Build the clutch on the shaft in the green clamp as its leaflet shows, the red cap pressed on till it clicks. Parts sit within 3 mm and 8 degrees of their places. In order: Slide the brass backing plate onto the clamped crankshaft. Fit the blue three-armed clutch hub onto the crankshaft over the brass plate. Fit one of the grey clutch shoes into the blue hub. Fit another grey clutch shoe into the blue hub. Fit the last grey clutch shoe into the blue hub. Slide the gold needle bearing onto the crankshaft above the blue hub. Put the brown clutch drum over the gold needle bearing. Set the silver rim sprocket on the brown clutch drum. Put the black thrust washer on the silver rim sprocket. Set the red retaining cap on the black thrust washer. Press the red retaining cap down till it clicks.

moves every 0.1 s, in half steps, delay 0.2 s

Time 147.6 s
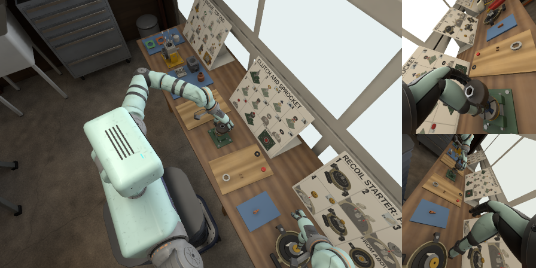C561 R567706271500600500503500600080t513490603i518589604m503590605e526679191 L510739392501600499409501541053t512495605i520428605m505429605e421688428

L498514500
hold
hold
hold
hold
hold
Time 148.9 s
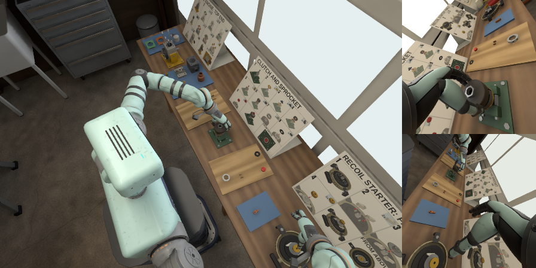C561 R567706271500600500503500600080t513490603i518589604m503590605e526679191 L509744394501600500409501541053t512495605i521429606m506429605e420690428

L498504498496500501500
L498508500
L498510500
L498508498t503478498
L498506498e501516496
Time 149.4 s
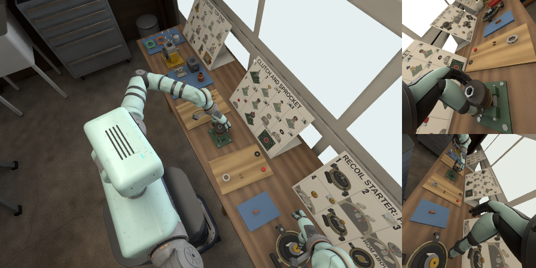C561 R567706271500600500503500600080t513490603i518589604m503590605e526679191 L509745393500600497409501540053t512495605i521429606m506429605e420691428

L498508500e501516496
L498512500
L498512498
hold
hold
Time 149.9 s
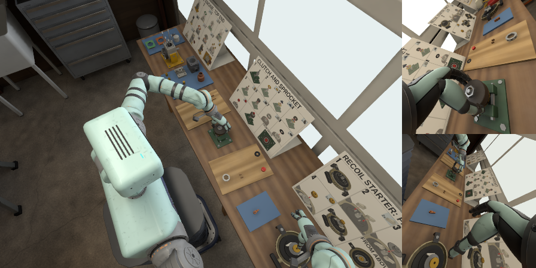C561 R567706271500600500503500600080t513490603i518589604m503590605e526679191 L509749393500600497409501541053t513495605i521429606m506429605e420694427

L498498500
hold
Lt501483499i499508499m499508499
Lt500494500i500503500m500503500
Lt500501500i500499500m500499500
Lt500501500i500499500m500499500
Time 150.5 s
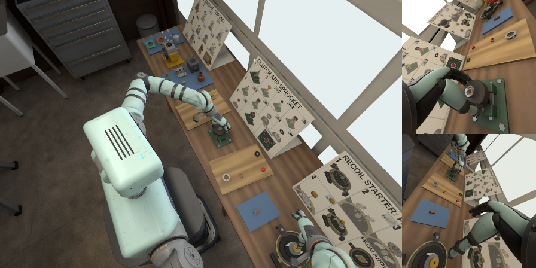C561 R567706271500600500503500600080t513490603i518589604m503590605e526679191 L509750393500600497409501540054t513495605i521428605m505429605e420694427

Lt500502500i500498500m500498500
Lt500502500i500498500m500498500
Lt500504500i500496500m500496500
Lt500503500i500496500m500495500
Lt500501500
Li499498500
L498496498
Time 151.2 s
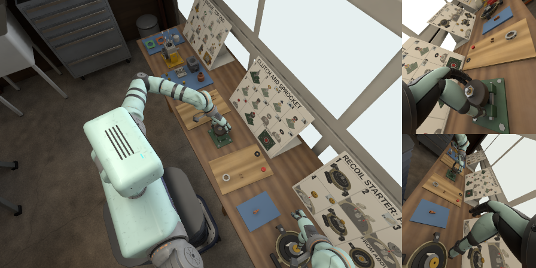C561 R567706271500600500503500600080t513490603i518589604m503590605e526679191 L509750393500600497409501540065t513501605i521423605m505423605e420694427

L498484498
L498468498
L499448494500502500500
L499436484500504500500t500498500i500502500m500503500
L502452459500510500500t500492500i500508500m500509500
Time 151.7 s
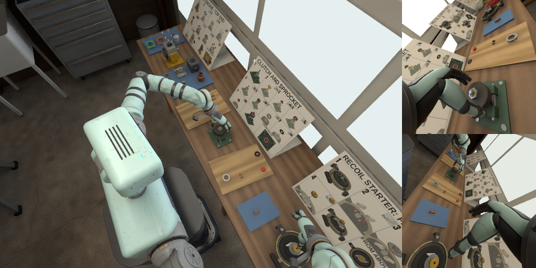C561 R567706271500600500503500600080t513490603i518589604m503590605e526679191 L509742392500600497409501541066t513500605i520422605m505422605e420691428

L504474430500518500500t500488500i500511500m500511500
L506490409500524500500t500496500i500501500m500502500
L508496398500528498500t501486499i500506500m500506499
L507498393500528498500t500498500i500504500m500503500
L506498391500528498500t500498500i500504500
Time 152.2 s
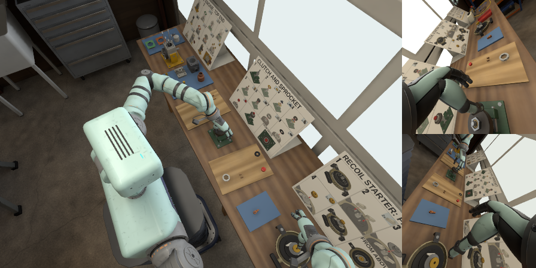C561 R567706271500600500503500600080t513490603i518589604m503590605e527679191 L511737371500600498419502559044t513488605i520430606m505431605e430692427

L507500393500528498500t500495500i500503500m500503500
L507506394500528498500t500501500i500501500m500500501
L507526403500526498500
L505548415500522498500m500499500
L502568438500516498500
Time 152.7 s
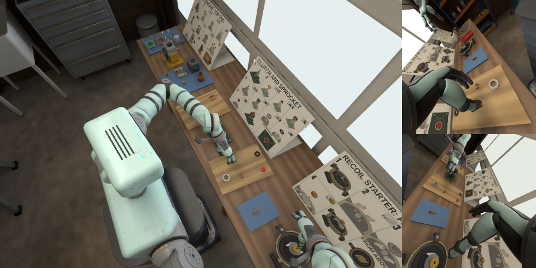C561 R567706271500600500503500600080t513490603i518589604m503590605e526679191 L513742342501600498437502577041t513487605i520434606m505433606e451702419

L499574465500508498500
L497558484e491548475
L497536496500502500500
L498516500
hold
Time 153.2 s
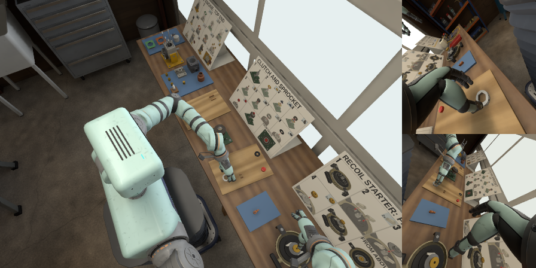C561 R567706271500600500503500600080t513490603i518589604m503590605e526679191 L514757335501600498441502581042t513488605i520434606m505433605e453715411

hold
hold
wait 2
L496498503
hold
L498496502
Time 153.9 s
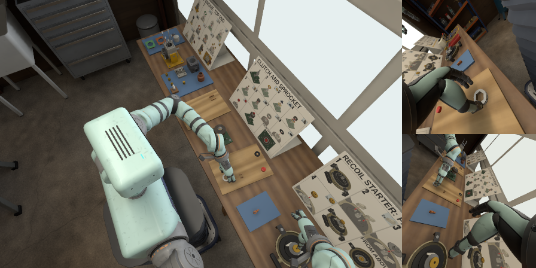C561 R567706271500600500503500600080t513490603i518589604m503590605e526679191 L514757335501600498442502581042t513488605i520434606m505433605e453715410

hold
hold
L496504501
L496512501
L498520500
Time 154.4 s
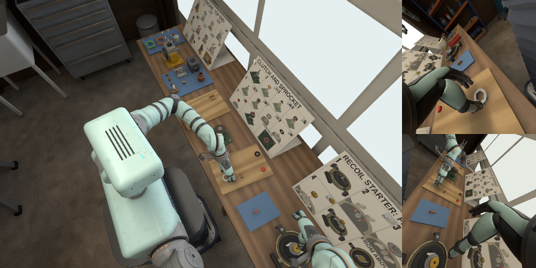C561 R567706271500600500503500600080t513490603i518589604m503590605e526679191 L514758335501600498442502581042t513488605i520434606m505433605e453715410

L498524500498500498500
L498520500
L498514502
L496506501
hold
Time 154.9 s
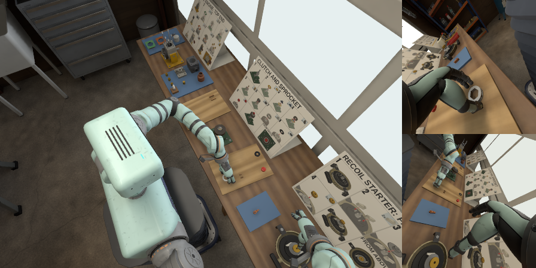C561 R567706271500600500503500600080t513490603i518589604m503590605e526679191 L514763335502600497442503581042t513488605i520434606m505433605e451718409

hold
L498498500t500497500i500503500m500503500
Lt500495500i500505500m500505500
Li500506500
Lt500495500i500506500m500505500
Lt500495500i500506500m500505500
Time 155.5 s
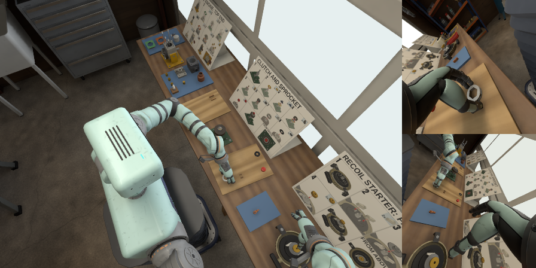C561 R567706271500600500503500600080t513490603i518589604m503590605e526679191 L514764335502600498442503581037t513486605i520437606m505437605e451718409

Lt500498500i500501500m500505500
Lt500499500i500502500m500501500
Lt500491499i499506499m500503499
Lt501483496i499510497m500506497
Lt502477494i499511497m500509497
L498496500
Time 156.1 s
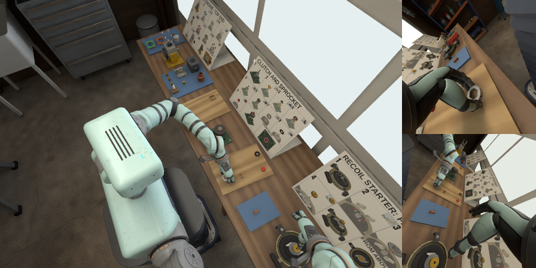C561 R567706271500600500503500600080t513490603i518589604m503590605e526679191 L514764335502600498442503581030t513484605i520442606m505441605e451718409

L498484500t502478494i498512497m499509497
L498472500i498512497
L498466500
L496466501
L496478501
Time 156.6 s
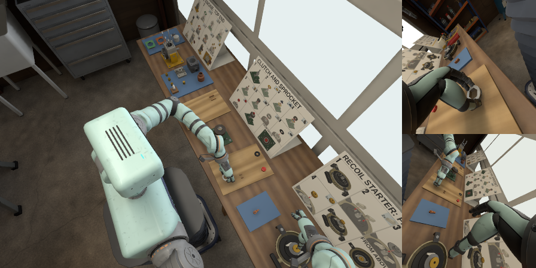C561 R567706271500600500503500600080t513490603i518589604m503590605e526679191 L514759335502600498441503581028t513483604i520442606m505441605e452716410

hold
hold
hold
L498486500
L496472503
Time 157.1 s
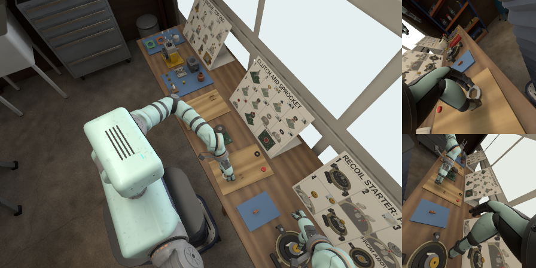C561 R567706271500600500503500600080t513490603i518589604m503590605e526679191 L514757335502600497442503581028t513483604i520442606m505441605e453715411

L496452509500498500500
L496434519500496500500
L493428538500494500500
L492434561500492500500e471450537
L490452580500488500500
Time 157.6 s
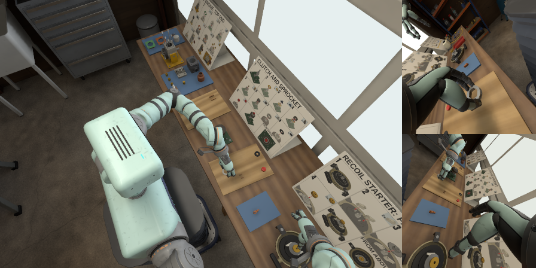C561 R567706271500600500503500600080t513490603i518589604m503590605e526679191 L513742342502600498438503579028t513483604i520442606m505441605e453705416

L488474592500486500500
L489488596500486500500
L489496596498484502500
L489498596500484502500
L489498596500486500500
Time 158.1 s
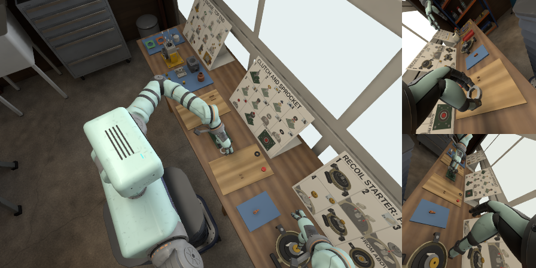C561 R567706271500600500503500600080t513490603i518589604m503590605e526679191 L511737364502600497429503571028t513483604i520442606m505441605e436695425

L491498596500486500500
L490500590500486500500
L491510575500488500500
L494520558502490500500
L494524532
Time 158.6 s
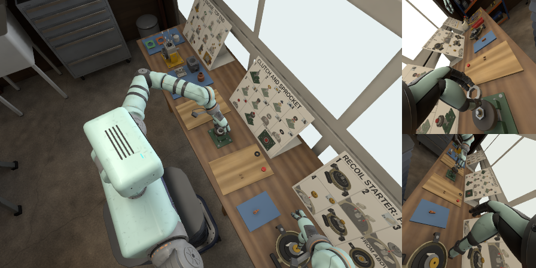C561 R567706271500600500503500600080t513490603i518589604m503590605e526679191 L509738389502600497421504561028t513483604i520442606m505441605e422689428

L496522511
L498512500
hold
hold
hold
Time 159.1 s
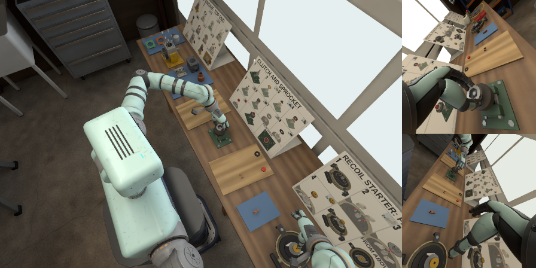C561 R567706271500600500503500600080t513490603i518589604m503590605e526679191 L509743393502600498419503559028t513483604i520442606m505441605e420691428

hold
hold
L500498498
hold
Lt501479494i498513496m501510497
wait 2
L498502498
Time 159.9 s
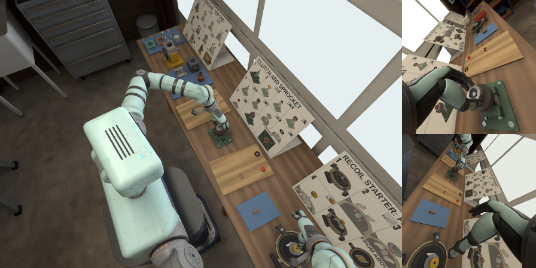C561 R567706271500600500503500600080t513490603i518589604m503590605e526679191 L509743393502600498419503559029t513483604i520442606m505441605e421691428

L498506498500498500500
L498506500
L498506500
L498508498
L498508498
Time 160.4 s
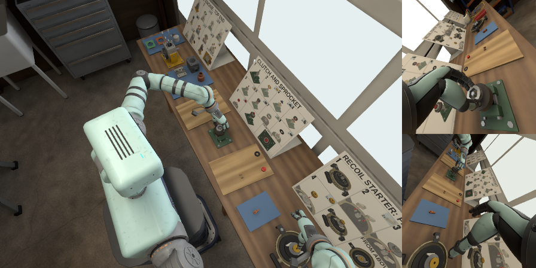C561 R567706271500600500503500600080t513490603i518589604m503590605e526679191 L509745393502600498419503559029t512483604i520442605m506442605e421692427

hold
hold
hold
L498498500t501489498i499506499m500505499
Lt500499500i500501500m500501500
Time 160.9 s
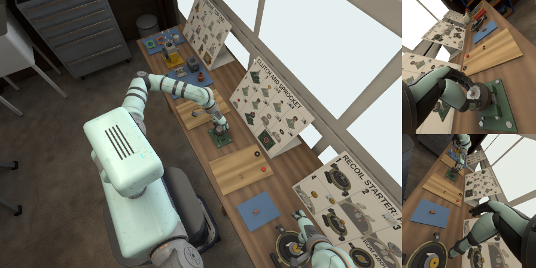C561 R567706271500600500503500600080t513490603i518589604m503590605e526679191 L509746393502600498419503559029t512483604i520442605m506442605e421693427

Lt500501500i500499500m500499500
Lt500501500i500498500m500498500
Lt500502500i500498500m500498500
Lt500502500i500497500m500497500
Lt500505500i500494500m500494500
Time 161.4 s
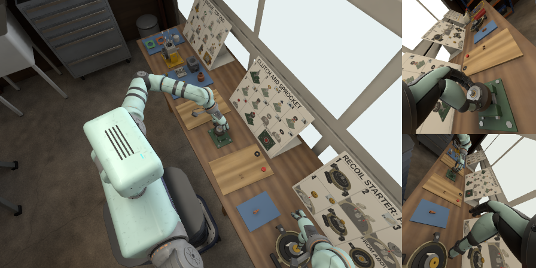C561 R567706271500600500503500600080t513490603i518589604m503590605e526679191 L509746393502600498419503559033t512485604i520440606m506440605e421693427

hold
Lt501504500
Lt501501500m499499500
L498492498t501498500
L498482498
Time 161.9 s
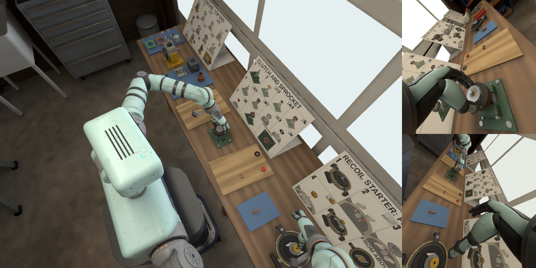C561 R567706271500600500503500600080t513490603i518589604m503590605e526679191 L509746393502600498419503559043t512490605i520434606m506434605e421693427

L498468498t500498500
L498452498
L498450498
L498460500
L498476500
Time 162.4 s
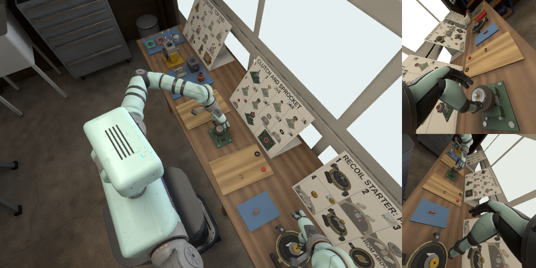C561 R567706271500600500503500600080t513490603i518589604m503590605e526679191 L509739393502600498419503558042t513488605i520434606m505434605e420687428

hold
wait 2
Li500499500m500501500
Lt500505501i499493501m500509496
Lt500513501i496485501m499522483
Lt500519499i495481499m500527467
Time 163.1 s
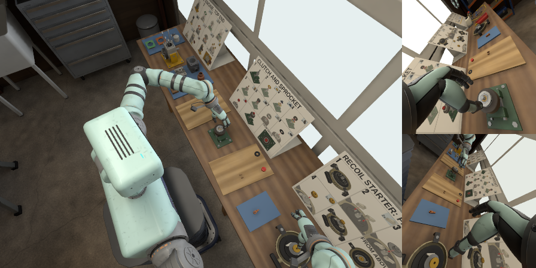C561 R567706271500600500503500600080t513490603i518589604m503590605e526679191 L509735393502600498419503559042t513488605i520433606m505434605e420686428

Lt500518498i495485497m500519464
Li496492497m501509475
hold
Lm500501495
hold
